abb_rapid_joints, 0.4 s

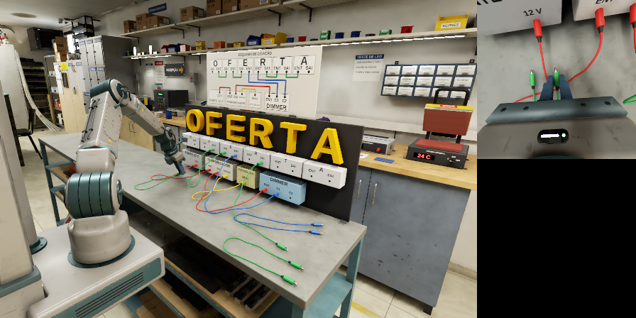R joints -58 49 -30 87 10 31 37, 606 354 902, 41 -3 -91, -8 -100 0, 12. Torso joints 520. Base. Camera -177 -680 1363, 73 61 -29, 65 -76 2
MoveAbsJ [-57.6,48.7,-29.7,87.0,10.1,30.9,37.2], vmax, fine, tool0;
g_MoveTo 11.8;
Set_torso [519.6];
Set_base [0.0,0.0,0.0];

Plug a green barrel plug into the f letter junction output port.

MoveAbsJ [-59.1,38.6,-32.2,89.5,6.5,36.9,34.8], vmax, fine, tool0;
g_MoveTo 0.4;
Set_base [0.2,0.0,0.0];
